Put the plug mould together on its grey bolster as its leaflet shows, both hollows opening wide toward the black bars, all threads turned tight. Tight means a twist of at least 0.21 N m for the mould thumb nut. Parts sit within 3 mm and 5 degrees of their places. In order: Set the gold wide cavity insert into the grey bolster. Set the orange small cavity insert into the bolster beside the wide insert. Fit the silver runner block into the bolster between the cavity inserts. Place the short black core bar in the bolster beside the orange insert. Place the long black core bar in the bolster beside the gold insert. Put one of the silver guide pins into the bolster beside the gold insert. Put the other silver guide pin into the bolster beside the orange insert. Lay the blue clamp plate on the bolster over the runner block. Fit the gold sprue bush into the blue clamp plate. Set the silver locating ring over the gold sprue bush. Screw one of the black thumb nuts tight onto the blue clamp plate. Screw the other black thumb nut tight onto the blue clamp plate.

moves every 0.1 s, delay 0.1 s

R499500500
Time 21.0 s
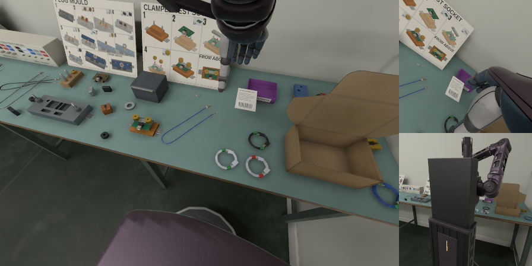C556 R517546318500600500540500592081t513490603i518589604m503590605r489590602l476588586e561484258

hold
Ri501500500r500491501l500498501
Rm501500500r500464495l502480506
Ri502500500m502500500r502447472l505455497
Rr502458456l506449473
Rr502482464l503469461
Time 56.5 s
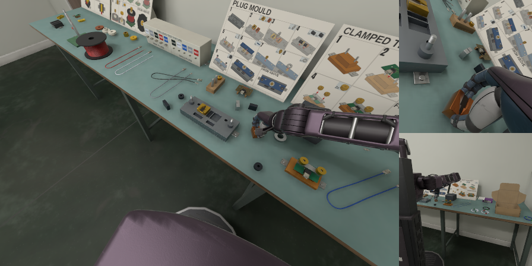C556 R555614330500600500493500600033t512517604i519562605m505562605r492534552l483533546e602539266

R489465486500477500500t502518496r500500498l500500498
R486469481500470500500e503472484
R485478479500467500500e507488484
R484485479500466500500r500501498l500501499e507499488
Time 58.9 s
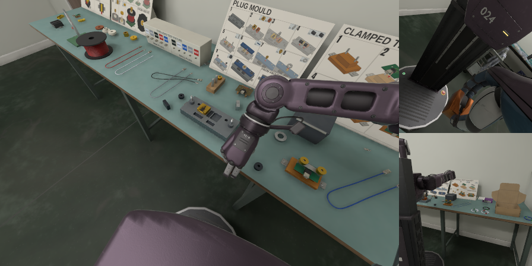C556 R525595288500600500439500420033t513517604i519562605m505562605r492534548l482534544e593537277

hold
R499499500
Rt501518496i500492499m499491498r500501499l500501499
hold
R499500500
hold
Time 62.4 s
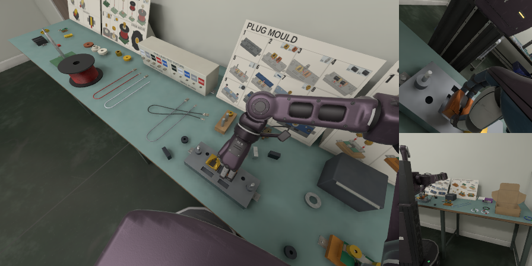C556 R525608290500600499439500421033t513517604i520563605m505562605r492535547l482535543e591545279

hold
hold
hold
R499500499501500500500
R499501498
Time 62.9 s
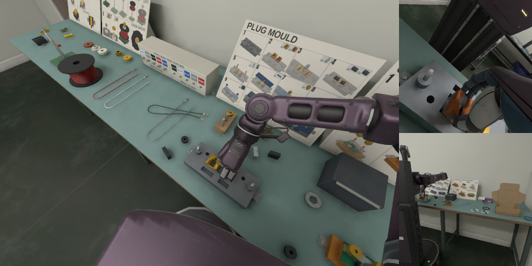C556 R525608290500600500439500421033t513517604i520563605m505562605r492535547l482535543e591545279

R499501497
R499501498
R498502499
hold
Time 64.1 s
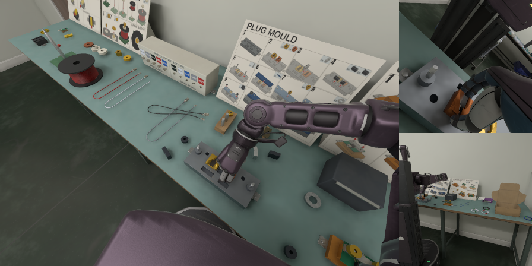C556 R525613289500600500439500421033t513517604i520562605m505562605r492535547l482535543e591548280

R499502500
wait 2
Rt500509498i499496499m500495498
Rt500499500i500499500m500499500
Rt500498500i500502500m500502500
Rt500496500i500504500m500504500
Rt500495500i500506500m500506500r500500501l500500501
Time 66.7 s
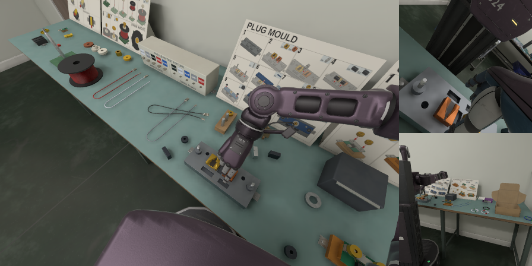C556 R525602289501600501439501421058t513492604i514587604m505537569r492534555l482532550e592541279

Rm500499496
hold
R499500502500502500500t500511501i500488502
R501499507500505500500
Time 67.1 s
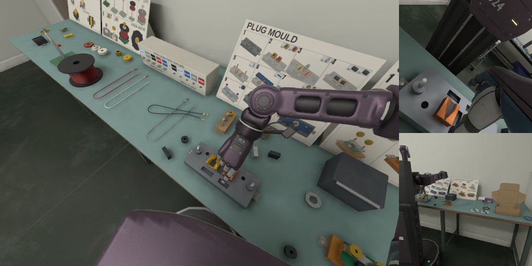C556 R525602289501600501439501421060t513490603i513589604m505536562r492534555l482532550e592541279

R503498515500510500500t500514501i500487501
R505497524500517500500t500504501i500496501
R507497531500523500500t501520499i501481499m500500498r499500499l500501499
R509497535500526500500t500502499i500498499m500501500r500500501l500500501e505497495
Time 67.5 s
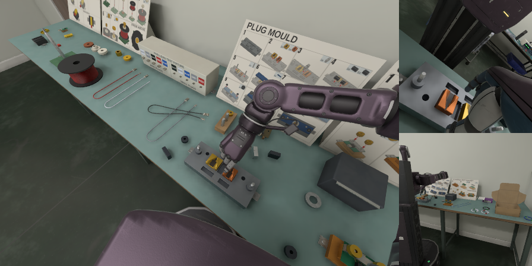C556 R527601297501600500426501433039t513504605i513574606m505536562r492534555l482532550e594542277

R509497536500527500500t500499499m500500501r500500501l500500501e504496496
R509496537501527500500t499495500i499506500e503495496
R509496537501527500500i500501500
R509496537501527500500
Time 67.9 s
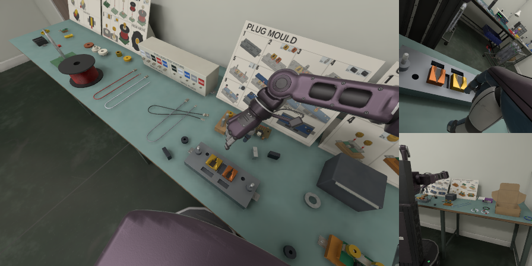C556 R531600312500600500406500466034t513507605i512572605m505536563r492534556l482533550e595540275

R508496536500526500500
R507497534500524500500
R506497527501520500500e497495503
R504497519501514499500
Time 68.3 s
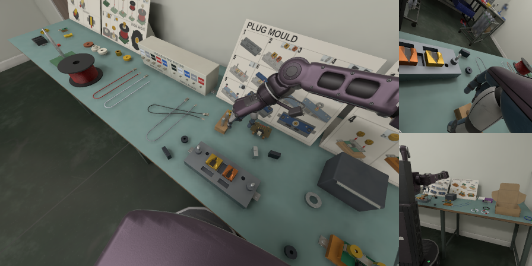C556 R535599327500600499400500501033t512508605i513571605m505536563r492534556l482533550e594540276

R502498510501508499500
R500500503500503500500
hold
hold
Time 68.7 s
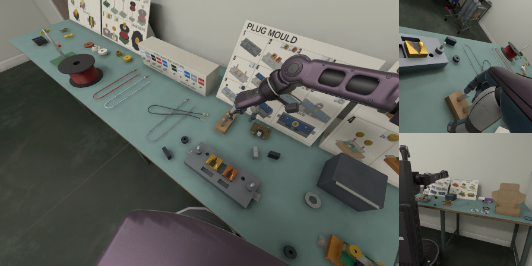C556 R536599330500600500401500512033t512508605i513571605m505536563r492534556l482533550e593540276

hold
hold
hold
R498499499
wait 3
B497501497
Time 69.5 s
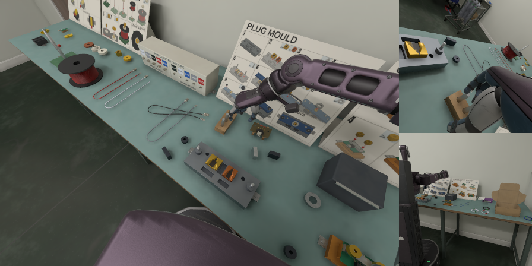C556 R536599330500600500401500512033t512508605i513571605m505536563r492534556l482533550e594539276

B490507488
B480515474
B471522460
B463529450
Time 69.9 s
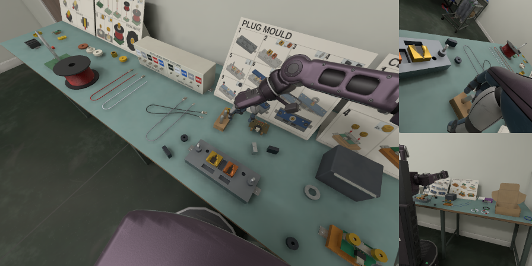C557 R535599330500600500401500512033t512508605i513571605m505536563r492534556l482533550e593539276

B456534441
B452538435
B450540432
B449541431
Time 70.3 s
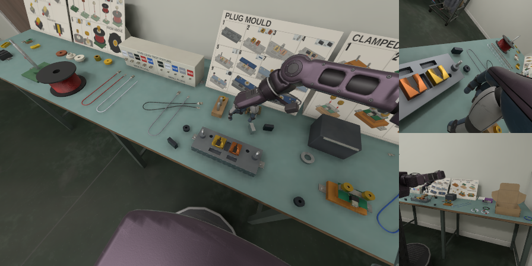C556 R535599330500600500401500511033t512508605i513571605m505536563r492534556l482533550e593539277

R498500500 B452538435
B456535440
B462530448
B470523459
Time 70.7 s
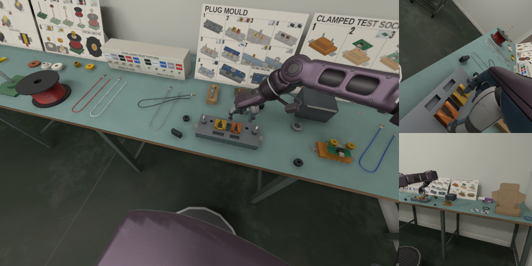C556 R536599330500600500401500512033t512508605i513571605m505536563r492534556l482533550e594539277

B479515472
B489508485
hold
hold
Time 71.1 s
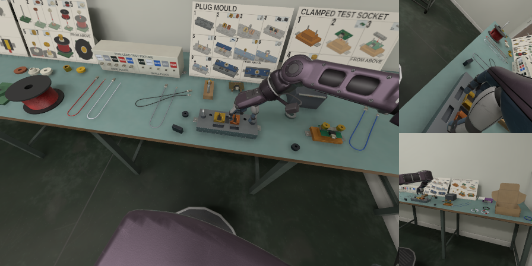C556 R536599330500600500401500512033t512508605i513571605m505536563r492534556l482533550e594539277

hold
hold
hold
R499499504500503500500
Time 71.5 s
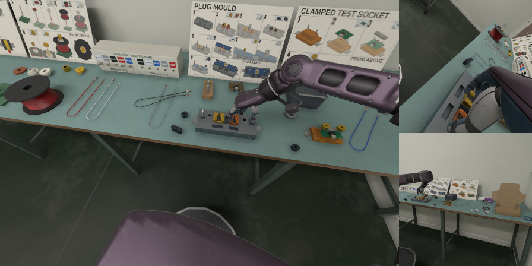C556 R536599330500600500401500512033t512508605i513571605m505536563r492534556l482533550e594539276

R501499511500508500500
R504498520500514500500
R505498527500520500500
R507498533501524500500
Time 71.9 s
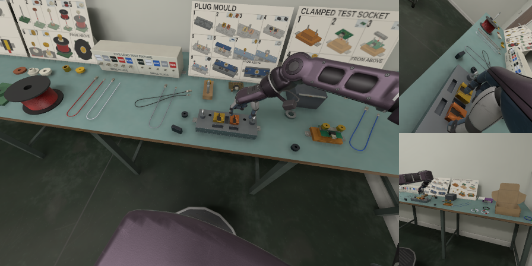C556 R537598338500600499404500529033t512508605i513571605m505536563r492534556l482533550e592539278

R507500536501527499500e487491510
R507503537500527499500e484491511
R507506538501527499500e482493512
R508508538501527500500e480497514
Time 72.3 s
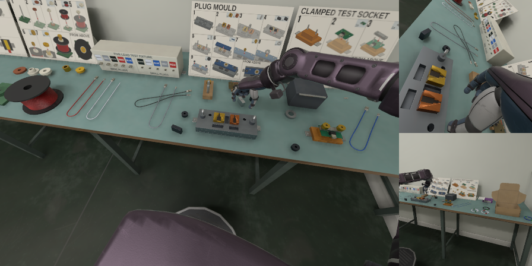C556 R541600353500600499422501563033t512508605i513571605m505536563r492534556l482533550e586537282

R508509538501527500500e477499515
R507509535501526500500e478505515
R506509532501524499500e479510514
R505507524501518499500e484510510
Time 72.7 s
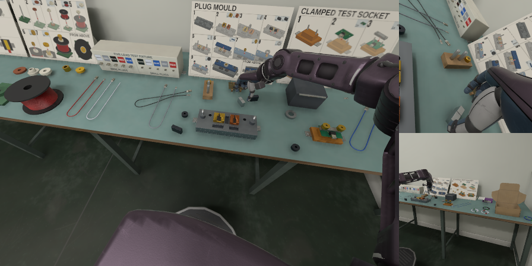C556 R545603367500600500450500586033t512508605i513571605m505536563r492534556l482533550e577539288

R502504516500512499500e488508506
R500501507e492502504
Re498501500
R500500500501500500500
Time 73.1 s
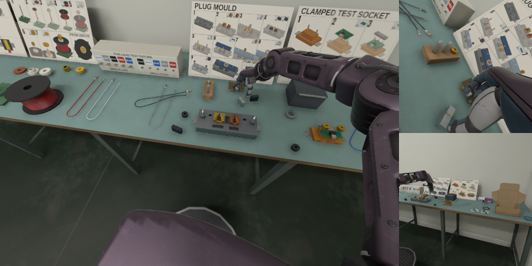C556 R546604372501600500459501591033t512508605i513571605m505536563r492534556l482533550e574540290

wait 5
R499499500
hold
hold
hold
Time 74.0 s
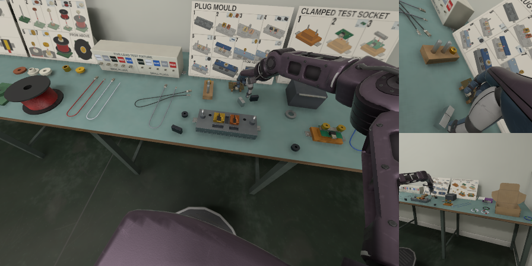C556 R546605372500600500459500591033t512508605i513571605m505536563r492534556l482533550e574541290

R500504498500501500500
R501510498
R503518497500502500500
R503522498
R502522498
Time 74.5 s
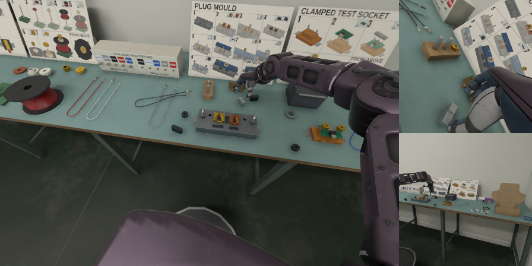C556 R547610371500600500461500592033t512508605i513571605m505536563r492534556l482533550e575544290

R500519499500501499500
R499513499
R499507499
R499503499500500500500
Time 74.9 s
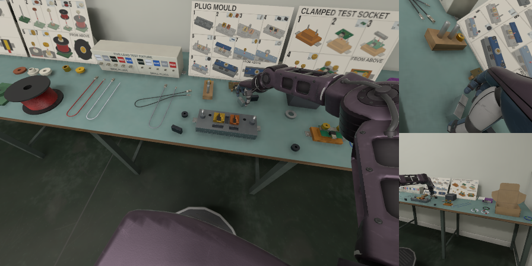C556 R547617371501600500462500593033t512508605i513571605m505536563r492534556l482533550e574548291

hold
hold
hold
Rt500504500i500495500
hold
